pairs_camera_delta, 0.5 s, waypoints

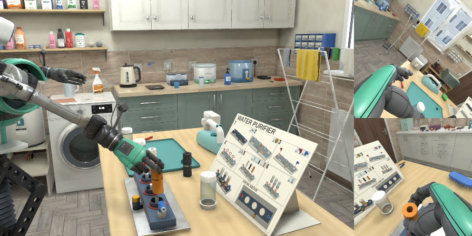R -68 151 1021, 55 59 59, 61 19 -77, 29, tips 15 24 124, 23 68 125, 6 68 125, -10 43 56, -22 42 51. L -526 -206 1693, 80 38 -47, -55 14 -82, 96, tips 15 12 123, 21 -106 124, 4 -106 125, -13 -107 122, -28 -104 102. Base. Camera 570, -2 -97 -24

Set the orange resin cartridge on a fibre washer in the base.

R: position x=+0 y=+8 z=+1 rotation rx=-0.2 ry=+0.2 rz=+0.1 grip=-15 thumb thumb_x=+1 thumb_y=+16 thumb_z=-4 index index_x=-1 index_y=-6 index_z=-1 middle middle_x=+0 middle_y=-8 middle_z=-3 ring ring_x=+0 ring_y=-1 ring_z=+0 little little_x=+1 little_y=-1 little_z=+1 | L: position x=+0 y=+0 z=+1 | base forward=+0 left=+0 turn_left=+0.0
